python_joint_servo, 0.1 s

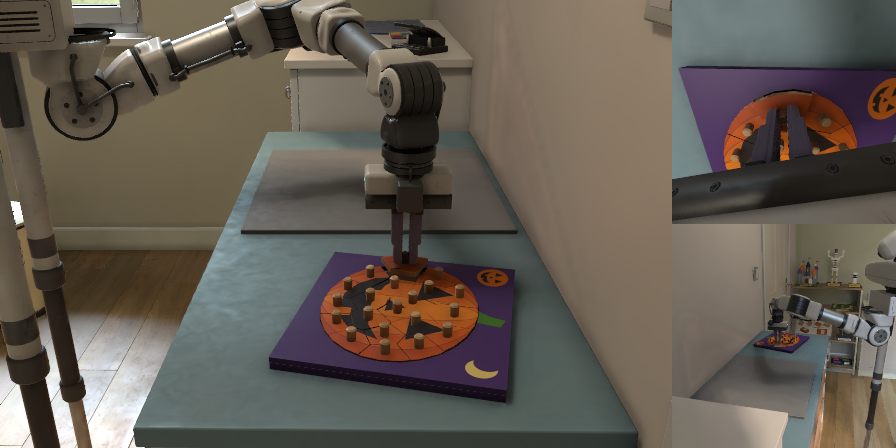R joints -4 111 102 91 69 79 -157, 656 -359 825, -1 0 -100, 96 -28 -1, 10. Torso joints 507. Base. Camera 342 -1174 1229, 24 89 -38, 96 -26 -1
arm.servo_j([-0.067, 1.931, 1.777, 1.591, 1.203, 1.376, -2.736])
arm.gripper.move(0.010)
torso.move(0.507)
base.move(0.000, 0.000, 0.000)

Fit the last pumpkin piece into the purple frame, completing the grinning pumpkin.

arm.servo_j([-0.069, 1.933, 1.779, 1.599, 1.209, 1.368, -2.751])
arm.gripper.move(0.000)
